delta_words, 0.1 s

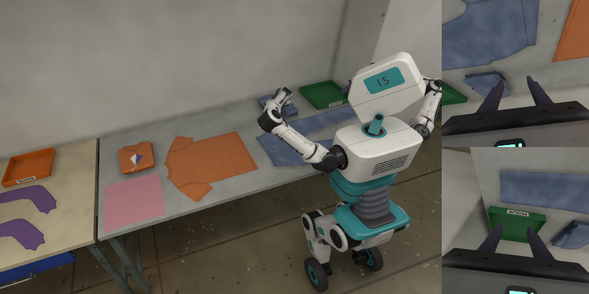R 740 976 1544, -18 82 55, -95 0 -31, 64. L 222 977 1356, -18 82 55, -95 0 -30, 64. Base. Camera 1936, -5 67 74, 100 8 0

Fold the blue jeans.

R right 4 away 2 tipnear 2 cw 5 tipleft 1 close 3 L left 5 near 2 tipnear 1 ccw 4 tipright 2 B500500500
